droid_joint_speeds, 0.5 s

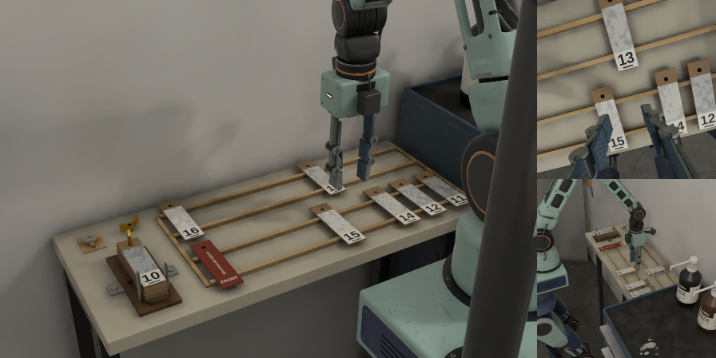R joints 7 26 -2 117 2 37 -10, 449 -63 92, 0 0 -100, 0 -100 0, 44. Torso joints 396. Base. Camera -452 579 738, 76 -41 -51, -48 -88 -1

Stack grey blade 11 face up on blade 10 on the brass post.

[0.51, 0.15, -0.03, -0.21, 0.03, 0.05, -0.58, 0.68, 0.000, 0.000, 0.000, 0.000]
